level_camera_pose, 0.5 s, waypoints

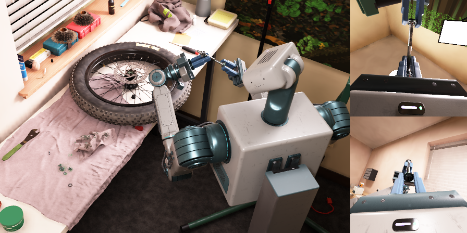R 264 1147 1508, -74 -61 -29, -10 -32 94, 23. L 183 1090 1478, 89 -40 21, -28 -11 95, 8. Camera 1435, 4 69 72, 100 -5 0
R566787627426439471490468594023 L546773620589460521472489595008

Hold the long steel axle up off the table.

R566787627426439472433558546000 L546773619589460521472489595000
